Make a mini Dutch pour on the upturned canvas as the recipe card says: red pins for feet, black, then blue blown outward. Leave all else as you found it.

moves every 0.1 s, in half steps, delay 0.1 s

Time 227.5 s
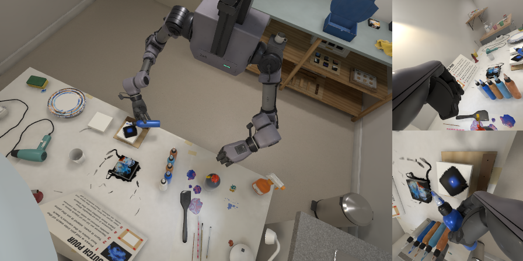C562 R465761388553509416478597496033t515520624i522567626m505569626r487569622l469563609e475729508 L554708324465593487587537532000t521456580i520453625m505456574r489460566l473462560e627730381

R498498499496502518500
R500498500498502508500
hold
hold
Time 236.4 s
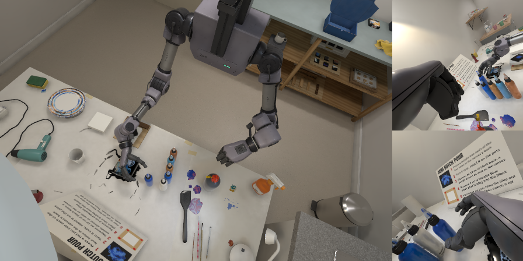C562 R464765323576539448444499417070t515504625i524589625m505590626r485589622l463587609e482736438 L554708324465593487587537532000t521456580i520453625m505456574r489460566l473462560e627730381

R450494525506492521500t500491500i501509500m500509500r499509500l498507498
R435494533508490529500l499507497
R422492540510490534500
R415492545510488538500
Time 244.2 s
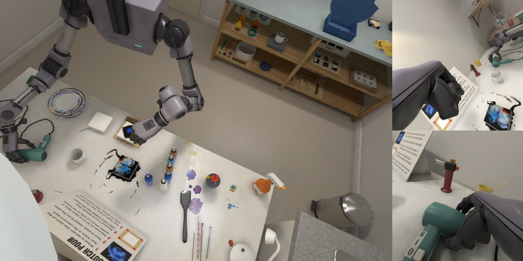C562 R323783347537591482488485402062t515507624i524585625m505581626r486580622l466576610e352725444 L466708342468593482581537545000t521456580i520453625m505456574r489460566l473462560e529730409

Rt500505500m500499500r500495500l501496500
Rt500505500r500495500l501496500
Rt500507500i500496500m500497499r500499500l499503500
Rt501520498i499489499m500493498r500498500
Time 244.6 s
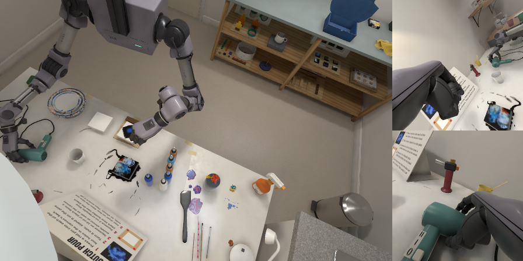C562 R323783347537591482488485402058t515509624i524584625m505580626r487576622l466573610e352725444 L466708342468593482581537545000t521456580i520453625m505456574r489460566l473462560e529730409

Rt502533494i499483498m500490498r500496499
Rt502535493i499484498m500489498r500495499l500499500
Rt503536492i499481498m500487498l500499500
Rr500495499l500499500
Rm500487497l500499500
hold
R501496498 L494504499499502502500
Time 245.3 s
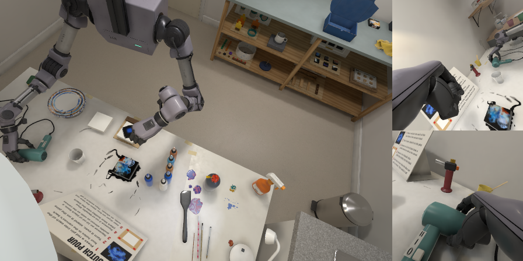C562 R323783347537591482488485402054t515511625i524581626m505579626r487576621l466575610e352725444 L466708342468593482581537545000t521456580i520453625m505456574r489460566l473462560e529730409

R501492498 L481510497500506504500
R501482498 L462520495498510508500
R504470495501500498500 L440530491497516514500
R518460486502500496500 L423538489498520517500
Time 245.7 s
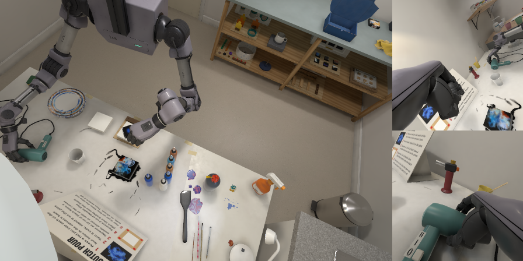C562 R323781346537591482488485402054t514511625i524581626m505579626r487576621l466575610e352726444 L460711342462591483582541540000t521456580i520453625m505456574r489460566l473462560e519735411

R537456474504498493500 L415542487497522519500
R554454462503498490500 L414544485495524520500
R569456456503500488500 L414546485495524520500
R577458453503498488500 L413546486497524521500
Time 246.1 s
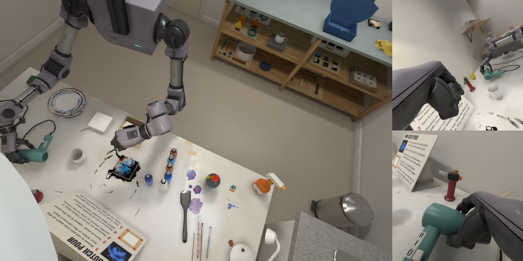C562 R333771340542589484488488401054t514511625i524581626m505579626r487576621l466575610e357727440 L440720339447584489581554524000t521456580i520453625m505456574r489460566l473462560e499738413

R581460453503498488500t505536491l500499500 L412546488497524521500
R581464453504498487500 L411546485497522521500
R584466452504498487500 L413548486497522521500
R585472455505498489500 L418546486497520519500
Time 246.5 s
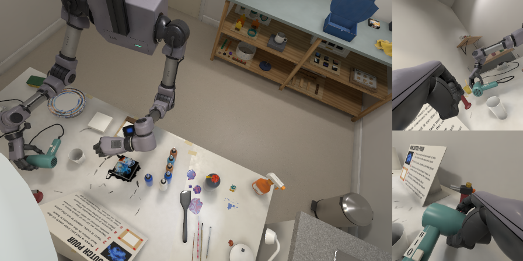C562 R351763330550586487489492401054t515511624i524582626m505579626r487576621l466574610e367726431 L420730337433575499574566509000t521456580i520453625m505456574r489460566l473462560e486735411

R588478456505496489500 L423546489497516514500
R589484459505496489500 L438540494498510508500
R592488458504496491500 L456532499
R587492463504496491500 L480518499
